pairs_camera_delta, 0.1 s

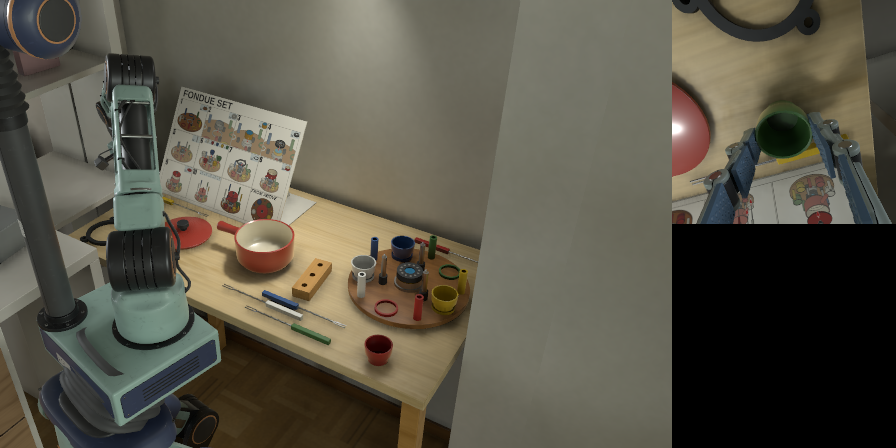R -501 -73 1806, 10 72 69, -83 -32 45, 53. Base. Camera 997, 1 -83 -56

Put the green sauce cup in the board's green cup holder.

position x=+1 y=-7 z=-4 grip=-10 | base forward=+0 left=+0 turn_left=+0.0
